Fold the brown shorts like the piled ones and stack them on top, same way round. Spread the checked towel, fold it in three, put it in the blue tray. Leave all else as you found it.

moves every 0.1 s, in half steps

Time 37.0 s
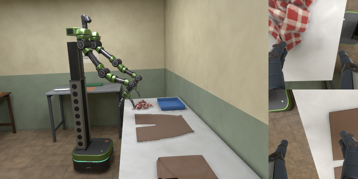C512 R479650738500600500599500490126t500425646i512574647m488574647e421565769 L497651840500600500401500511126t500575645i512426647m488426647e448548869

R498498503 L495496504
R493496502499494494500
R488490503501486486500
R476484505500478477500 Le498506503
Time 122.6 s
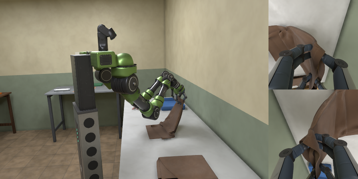C512 R597617640519597511402519506000t500493641i512510644m488511644e527614576 L596617672517597484598482494001t500508642i512490644m488491644e505615650

R498410506500508490500 L500410507497508490500
R498416506498506489500 L501414506497506490500
R498420506500506490500 L501420506497506490500
R498424506499506492500 L501424506499506492500
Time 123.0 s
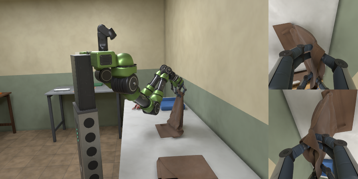C512 R597602642526596510404525510000t500493641i512510644m488511644e528607582 L596602674522596482597476490000t500508642i512490644m488491644e509609655

R500426507500506493500 L502426507500506493500
R498426509499504494500 L507424508499506494500
R500424510499504494500 L510424510499504494500
R502418511500504493500 L512420511499504494500
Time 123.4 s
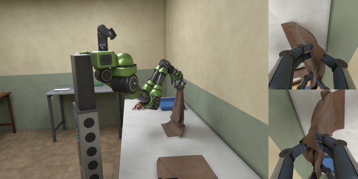C512 R597589644530595509405528513000t500493641i512509644m488511644e529599587 L598589676525595481595472487000t500508642i512490644m488491644e513601659

R500418513500504493500 L514418511499504494500
R500418513502504494500 L516418512498504493500
R499420514502504494500 L516420512498504493500
R502422514500504493500 L516424515499504494500
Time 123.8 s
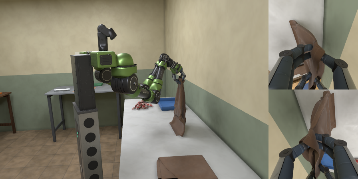C512 R597577647533594509406531515000t500493641i512509644m488511644e531589592 L600577678528594479594469485000t500508642i512490644m488491644e517591663

R502426514499504494500 L516426512500504493500i500516493
R502432511499504494500 L514430511500504493500
R500438510500504493500 L514438508499504494500
R500446507500504493500 L512446507499504494500
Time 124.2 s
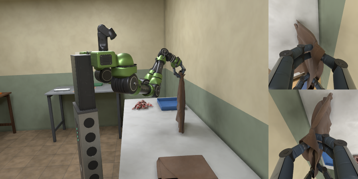C512 R598563650537593507408535517000t500493641i512509644m488511644e531580596 L604563681531593478592465482000t500508642i512491644m488491644e520581666

R500454507502504494500 L511456506499504494500
R499466504502504494500 L506466505499504492500
R499478502502504494500 L503476502
R498488499
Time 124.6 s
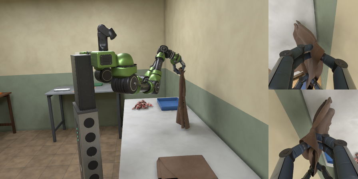C512 R598557652540591507410538520000t500493641i512509644m488511644e530575598 L606557683533591476590462480000t500508642i512491644m488491644e521575668

Lm500516493
R498496496 L500496497
hold
hold
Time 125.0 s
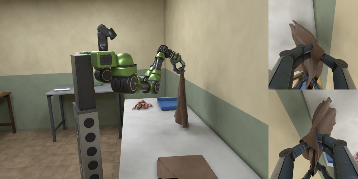C512 R598557652541591507410539520000t500493641i512509644m488511644e530574598 L606556683534591476590461480000t500508642i512491644m488491644e521575668

Lt500480489
hold
hold
Li500516492m500517492
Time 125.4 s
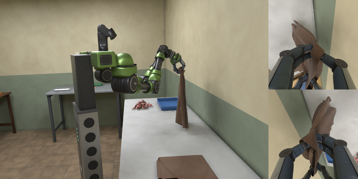C512 R598557652541591507410539520000t500493641i512509644m488510644e530574598 L606556683534591476590461480000t500508642i512491644m488491644e521575668

hold
hold
hold
hold
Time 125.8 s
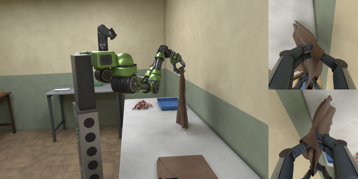C512 R598557652541591507410539520000t500493641i512509644m488510644e530574598 L606556683534591476590461480000t500508642i512491644m488491644e521575668

hold
hold
hold
hold
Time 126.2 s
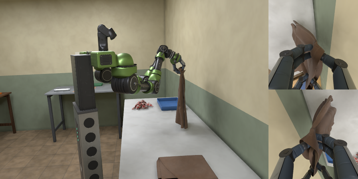C512 R598557652541591507410539520000t500493641i512509644m488510644e530574598 L606556683534591476590461480000t500508642i512491644m488491644e521575668

hold
hold
hold
hold
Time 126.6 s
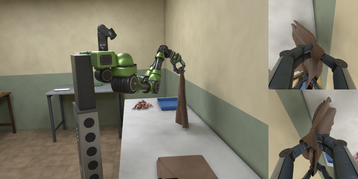C512 R598557652541591507410539520000t500493641i512509644m488510644e530574598 L606556683534591476590461480000t500508642i512491644m488491644e521575668

hold
hold
hold
hold
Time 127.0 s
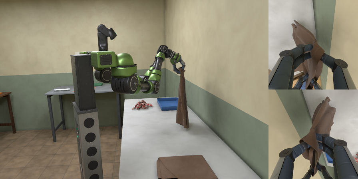C512 R598557652541591507410539520000t500493641i512509644m488510644e530574598 L606556683534591476590461480000t500508642i512491644m488491644e521575668

hold
hold
hold
hold
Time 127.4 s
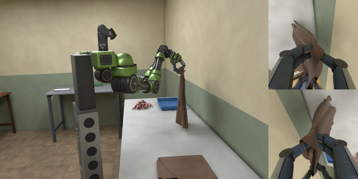C512 R598557652541591507410539520000t500493641i512509644m488510644e530574598 L606556683534591476590461480000t500508642i512491644m488491644e521575668

hold
hold
hold
hold
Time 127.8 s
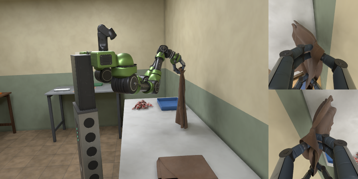C512 R598557652541591507410539520000t500493641i512509644m488510644e530574598 L606556683534591476590461480000t500508642i512491644m488491644e521575668

hold
hold
hold
hold
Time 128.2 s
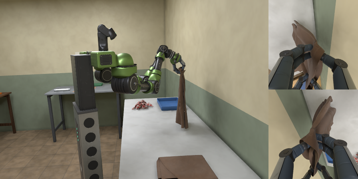C512 R598557652541591507410539520000t500493641i512509644m488510644e530574598 L606556683534591476590461480000t500508642i512491644m488491644e521575668

hold
hold
hold
hold
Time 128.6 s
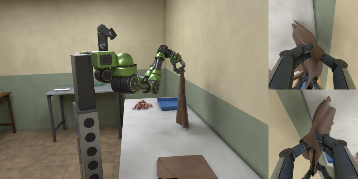C512 R598557652541591507410539520000t500493641i512509644m488510644e530574598 L606556683534591476590461480000t500508642i512491644m488491644e521575668

hold
hold
B499500499
B495502492
